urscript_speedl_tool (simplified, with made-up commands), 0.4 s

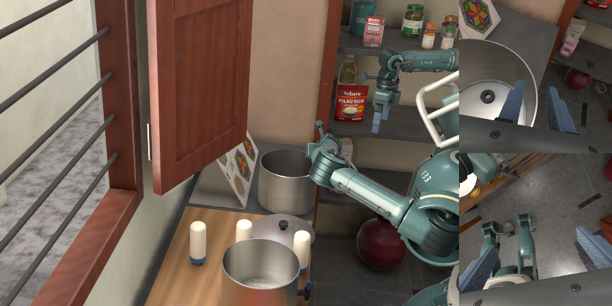R 512 737 1633, 0 100 0, 47 0 88, 110. L 334 907 1713, -2 60 80, 100 1 2, 31. Base. Camera 1092, 1 47 88, 100 -3 0

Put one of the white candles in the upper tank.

right: speedl(in_tool([0.000, 0.000, 0.000, 0.00, 0.00, 0.00]), a=5)
right: rq_move(0)
left: speedl(in_tool([0.038, 0.000, -0.030, 0.00, 0.00, 0.00]), a=5)
left: rq_move(184)
set_base([0.000, 0.000, 0.000])
